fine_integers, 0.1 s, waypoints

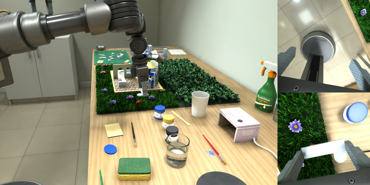R 539 -469 853, 7 -8 -99, -70 -71 1, 84. L 404 0 1152, 0 0 -100, 0 -100 0, 110. Camera -235 -986 1246, 75 52 -40, 57 -82 0
53948,-46910,85339,28647,-11683,1465,8385,40399,-7,115219,-31401,-12,7,11000

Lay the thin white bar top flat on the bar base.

57174,-41416,85359,28928,-11187,1405,7892,40428,-24,115249,-31409,-15,4,11000
